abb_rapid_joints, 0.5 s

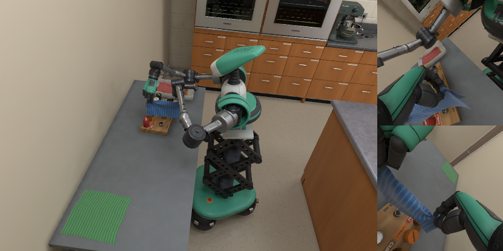R joints 81 11 -46 80 76 -89 -36, 541 59 217, 17 0 -99, 0 100 -1, 1, tips 15 34 125, 24 51 126, 5 49 125, -10 43 56, -22 42 51. L joints 94 55 -63 125 111 -75 -18, 357 58 230, 3 0 -100, -1 100 0, 0, tips 14 -42 122, 24 -55 125, 6 -55 124, -10 -43 56, -22 -42 51. Torso joints 229. Base. Camera 219 1477 1190, 4 -78 -62, -99 -11 7
T_ROB_R: MoveAbsJ [81.2,10.6,-46.4,79.5,75.9,-88.7,-35.6], vmax, fine, tool0;
T_ROB_R: g_MoveTo 0.9;
T_ROB_R: Set_thumb [15.1,34.2,124.6];
T_ROB_R: Set_index [23.6,50.8,125.7];
T_ROB_R: Set_middle [4.8,49.5,125.4];
T_ROB_R: Set_ring [-10.1,42.6,55.7];
T_ROB_R: Set_little [-21.9,41.9,51.1];
T_ROB_L: MoveAbsJ [93.6,54.6,-62.9,124.9,111.2,-74.7,-18.1], vmax, fine, tool0;
T_ROB_L: g_MoveTo 0.0;
T_ROB_L: Set_thumb [14.0,-41.5,122.4];
T_ROB_L: Set_index [23.7,-55.0,124.7];
T_ROB_L: Set_middle [5.9,-55.0,124.2];
T_ROB_L: Set_ring [-9.7,-42.5,56.1];
T_ROB_L: Set_little [-21.8,-41.8,51.3];
Set_torso [228.9];
Set_base [0.0,0.0,0.0];

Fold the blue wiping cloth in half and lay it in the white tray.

T_ROB_R: MoveAbsJ [81.4,10.3,-46.6,79.4,75.8,-88.6,-35.5], vmax, fine, tool0;
T_ROB_R: g_MoveTo 0.0;
T_ROB_R: Set_thumb [16.5,52.4,118.0];
T_ROB_R: Set_index [21.0,41.3,121.8];
T_ROB_R: Set_middle [5.1,41.5,121.0];
T_ROB_R: Set_ring [-10.0,42.7,55.6];
T_ROB_R: Set_little [-21.3,41.5,51.4];
T_ROB_L: MoveAbsJ [93.5,55.1,-62.8,125.0,111.4,-74.6,-18.4], vmax, fine, tool0;
T_ROB_L: Set_thumb [16.5,-53.5,117.6];
T_ROB_L: Set_index [22.5,-48.5,122.6];
T_ROB_L: Set_middle [5.6,-49.0,121.3];
T_ROB_L: Set_ring [-10.2,-42.0,56.4];
T_ROB_L: Set_little [-21.3,-41.5,51.6];
Set_base [-1.0,-129.4,-0.1];
